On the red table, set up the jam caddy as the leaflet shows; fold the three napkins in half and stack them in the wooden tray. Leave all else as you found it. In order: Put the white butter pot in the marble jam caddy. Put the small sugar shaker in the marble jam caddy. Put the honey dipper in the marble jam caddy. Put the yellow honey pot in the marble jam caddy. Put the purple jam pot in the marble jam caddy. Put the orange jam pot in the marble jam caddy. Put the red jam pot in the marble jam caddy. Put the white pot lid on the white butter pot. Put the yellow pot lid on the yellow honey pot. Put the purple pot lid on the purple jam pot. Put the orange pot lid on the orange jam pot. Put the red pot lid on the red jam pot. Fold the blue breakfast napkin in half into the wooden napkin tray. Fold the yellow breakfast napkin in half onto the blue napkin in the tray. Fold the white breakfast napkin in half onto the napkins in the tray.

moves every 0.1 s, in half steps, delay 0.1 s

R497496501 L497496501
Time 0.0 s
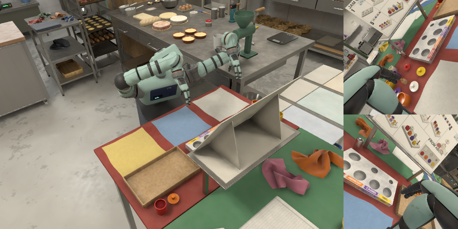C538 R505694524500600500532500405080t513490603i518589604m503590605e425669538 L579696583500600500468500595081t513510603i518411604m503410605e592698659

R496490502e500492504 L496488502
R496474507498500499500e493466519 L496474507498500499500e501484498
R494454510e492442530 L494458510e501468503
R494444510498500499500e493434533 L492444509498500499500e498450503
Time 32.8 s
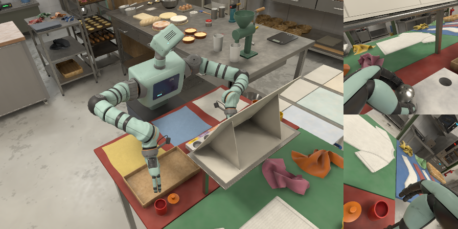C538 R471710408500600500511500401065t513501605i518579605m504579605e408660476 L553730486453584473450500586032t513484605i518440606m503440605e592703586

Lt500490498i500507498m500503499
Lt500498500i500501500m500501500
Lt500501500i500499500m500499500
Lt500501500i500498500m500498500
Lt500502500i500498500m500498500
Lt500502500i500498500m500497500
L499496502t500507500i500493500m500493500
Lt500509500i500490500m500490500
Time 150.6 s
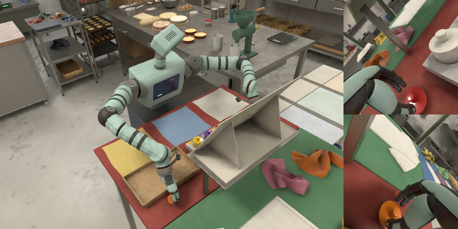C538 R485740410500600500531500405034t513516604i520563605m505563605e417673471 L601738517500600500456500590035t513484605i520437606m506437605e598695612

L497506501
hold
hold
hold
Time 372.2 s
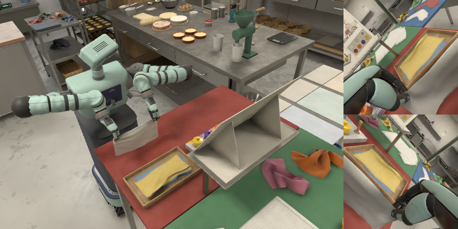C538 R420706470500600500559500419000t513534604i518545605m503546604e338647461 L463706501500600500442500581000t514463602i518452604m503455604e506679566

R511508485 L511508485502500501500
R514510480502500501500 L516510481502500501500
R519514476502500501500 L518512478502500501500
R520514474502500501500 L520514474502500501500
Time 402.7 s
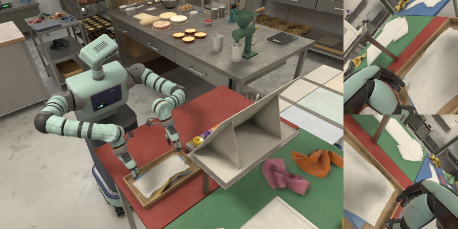C538 R440722432495600508558510419036t512515604i518564605m503564605e353661455 L485722467494600507439491579042t513487604i518434605m503433605e497700550

R457496538t500493500i500506500m500506500 L466496543503502502500t500507500i500493500m500493500
R458496536501500503500t500498500i500502500m500502500 L466496543t500502500i500498500m500498500
R460494537502500504500t500493500i500507500m500507500 L466494543t500507500i500494500m500493500
R459494539t501498500i500502500m500502500 L467492541501502503500t500502500i500498500m500498500
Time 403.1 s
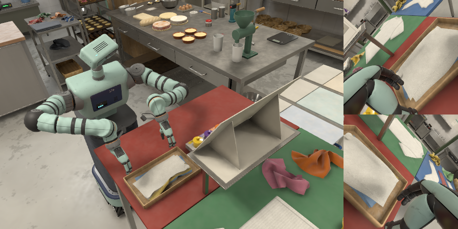C538 R431721440494599509557510419046t512510605i518569605m503569605e345659455 L477721477493599509440489579052t513493604i518428605m503429605e501698555

R459494539t501493500i500506500m500506500 L467494541503502502500t500507500i500493500m500493500
R462494538t500498500i500502500m500502500 L466494543t500502500i500498500m500498500
R460494537503500502500t500493500i500507500m500507500 L464494542t500507500i500493500m500493500e506492510
R459494539t500498500i500502500m500502500 L467494541501502503500t500503500i500497500m500497500
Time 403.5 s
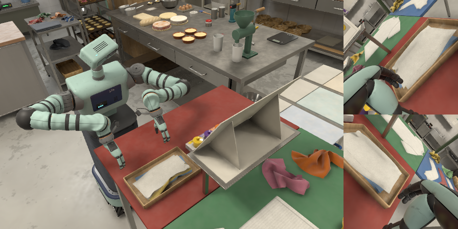C538 R422720448493599509557511419056t513505605i518574605m503574605e337657456 L470720486493599510441488580063t513498605i518423605m503423605e503695558

R461494540t500493500i500507500m500507500 L467494541502502504500t500508500i500493500m500493500
R462494538t500497500i500503500m500503500 L467494541t500503500i500497500m500497500
R465496533t500492500i500507500m500508500 L470494536t500507499i500494499m500493500
R471496527502500501500t500497500i500503500m500503500 L475496532502502501500t500503500i500497500m500496500
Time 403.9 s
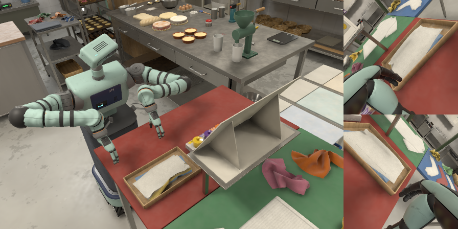C538 R413720456493599510557512419069t513499605i518580606m503580606e330655457 L463720495492599510442487580076t512505605i518416606m503417606e504691560

R478496522t500493499i500506499m500507500 L479496525t500505499i500495499m500495500
R483496518t500497499m500504499 L484496519t500502500i500499500m500498500
R488496514501500503500t500495499i500505499m500505500 L490496513502500501500t500502499i500498499m500497499
R492496509 L492496509m500498500
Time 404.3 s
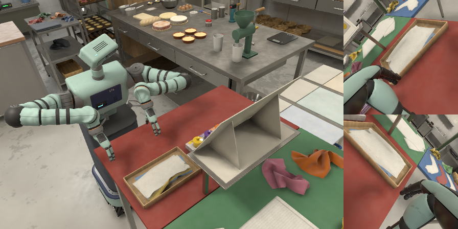C538 R409720460493599511557513419080t513492604i518587605m503587605e327655458 L459719499492599511442486581081t512509604i518412605m503412606e505688561

R497496505502500501500 L496496507m500499500
hold
R499498502 Li500497499
hold
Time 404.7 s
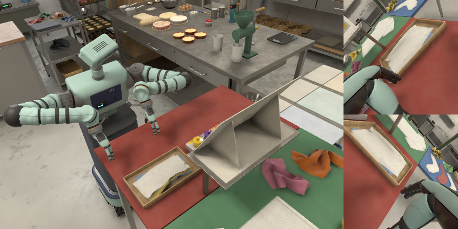C538 R408719461492599512557514419080t512490603i518589604m503589606e327655458 L458719500491599511442486581081t512510603i518414605m503410605e505687561

hold
hold
L500498500
R502498501
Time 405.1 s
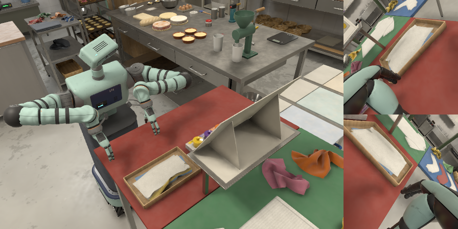C538 R408719461492599512557514419080t512490603i518589604m503589606e327655458 L458719500491599512442486581081t512510603i518412605m503410605e505688561

hold
hold
hold
hold
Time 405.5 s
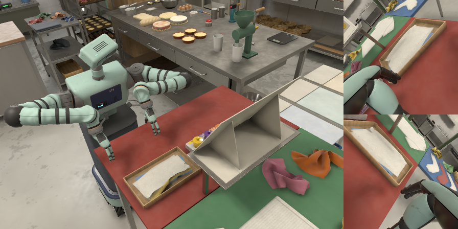C538 R408720461492599512557514419080t512490603i518589604m503589606e327655458 L459719500491599512442486581081t512510603i518412605m503410605e505688561

hold
hold
hold
hold
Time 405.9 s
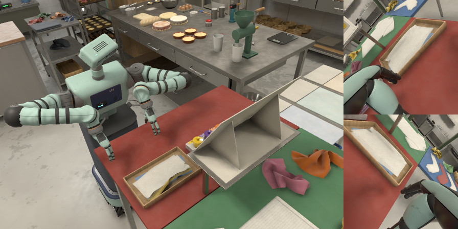C538 R408720461492599512557514419080t512490603i518589604m503589606e327655458 L459719500491599512442486581081t512510603i518412605m503410605e505688561

hold
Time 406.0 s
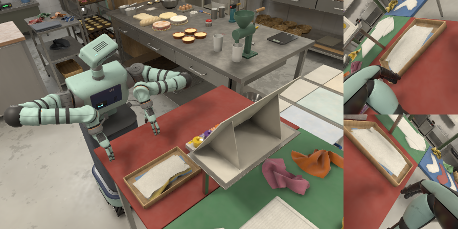C538 R408720461492599512557514419080t512490603i518589604m503589606e327655458 L459719500491599512442486581081t512510603i518412605m503410605e505688561

hold
hold
hold
hold
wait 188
done
